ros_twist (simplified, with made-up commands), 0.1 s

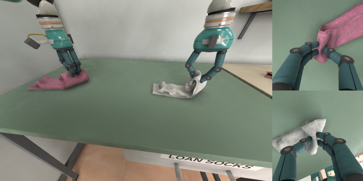R 519 -175 210, -4 -11 -99, -40 -91 12, 6, tips 0 -20 145, 12 4 147, -12 3 147. L 502 320 202, 0 -4 -100, 40 92 -4, 6, tips 0 20 146, 12 -4 148, -12 -3 147. Base. Head 9 36. Camera 195 13 359, 80 12 -58, 15 -99 0

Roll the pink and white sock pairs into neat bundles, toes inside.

right_twist: {linear: {x: -0.005, y: 0.090, z: -0.009}, angular: {x: -0.44, y: 0.13, z: 0.42}}
right_gripper: {position: 0.000}
right_thumb: {thumb_x: 0.000, thumb_y: 0.021, thumb_z: -0.015}
right_index: {index_x: 0.000, index_y: -0.017, index_z: -0.010}
right_middle: {middle_x: 0.000, middle_y: -0.009, middle_z: -0.017}
left_twist: {linear: {x: -0.016, y: 0.103, z: 0.022}, angular: {x: -0.34, y: 0.08, z: 0.49}}
left_gripper: {position: 0.000}
left_thumb: {thumb_x: 0.000, thumb_y: -0.117, thumb_z: -0.060}
left_index: {index_x: 0.000, index_y: 0.089, index_z: -0.047}
left_middle: {middle_x: 0.000, middle_y: 0.087, middle_z: -0.048}
cmd_vel: {linear: {x: 0.000, y: 0.000}, angular: {z: 0.00}}
head: {pan: 0.00, tilt: 0.00}
